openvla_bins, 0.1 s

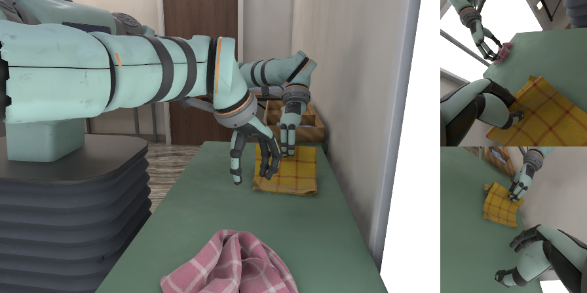R 53 47 557, -4 96 26, 80 -13 59, 46, tips 13 10 104, 18 69 105, 3 69 105. L 152 13 757, 2 96 29, 23 -29 93, 1, tips 13 -34 103, 17 -47 104, 4 -47 104. Base. Camera 297, -1 -96 -29

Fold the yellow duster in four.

128 128 128 128 128 128 145 128 128 128 128 128 128 128 128 128 128 121 125 128 126 127 0 128 128 128 128 128 128 128 128 128 128 128 128
